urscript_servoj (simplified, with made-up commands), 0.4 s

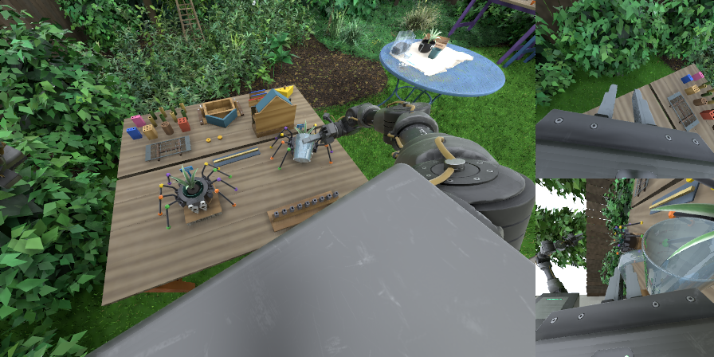R joints 52 57 -85 43 -38 84 86, 509 -467 222, 26 94 -21, 33 -29 -90, 7. L joints 127 25 -141 109 -71 -19 30, 618 384 449, 53 49 -69, 68 -73 0, 28. Torso joints 916. Base. Camera 110 -36 798, 46 -28 -84, -51 -86 0
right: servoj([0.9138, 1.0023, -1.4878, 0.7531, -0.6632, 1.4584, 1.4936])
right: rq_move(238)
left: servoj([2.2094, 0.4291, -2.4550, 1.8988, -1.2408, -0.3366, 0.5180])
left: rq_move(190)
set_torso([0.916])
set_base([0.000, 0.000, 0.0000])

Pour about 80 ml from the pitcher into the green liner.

right: servoj([0.9216, 0.9908, -1.5043, 0.7276, -0.6569, 1.4884, 1.5119])
right: rq_move(243)
set_base([0.000, 0.000, 0.0004])
